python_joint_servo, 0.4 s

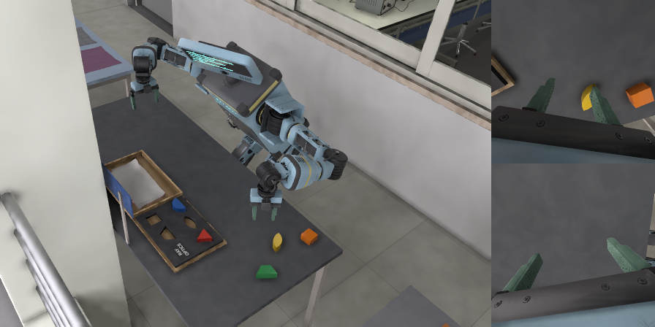R joints 138 72 -85 125 -76 102 -35, 410 -330 922, 1 1 -100, -100 0 -1, 110. L joints 130 91 -83 104 92 -103 -116, 408 547 892, 0 2 -100, -78 63 1, 59. Torso joints 291. Base. Camera 1268 1388 2153, -51 -57 -64, -78 62 6
right.servo_j([2.401, 1.251, -1.479, 2.176, -1.330, 1.772, -0.617])
right.gripper.move(0.110)
left.servo_j([2.269, 1.581, -1.444, 1.815, 1.607, -1.790, -2.018])
left.gripper.move(0.059)
torso.move(0.291)
base.move(0.000, 0.000, 0.000)

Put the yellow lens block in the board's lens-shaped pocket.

right.servo_j([2.402, 1.251, -1.478, 2.175, -1.330, 1.773, -0.618])
left.servo_j([2.303, 1.740, -1.476, 1.735, 1.575, -1.794, -2.398])
